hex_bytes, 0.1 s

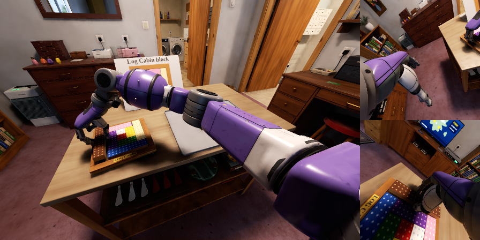R -300 324 308, 0 100 -1, -90 -1 -44, 28, tips 16 24 124, 24 67 125, 7 67 125, -10 43 56. L -481 131 -20, 0 100 0, 58 0 -81, 96, tips 15 12 123, 21 -106 124, 4 -106 125, -12 -107 122. Base. Head -35 37. Camera 377, 0 61 79, 100 0 0

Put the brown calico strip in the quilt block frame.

8027E080C800800800DD0800800800800800800800800800800800800800800800800800800000800800800800800800800800800800800800800800800800800
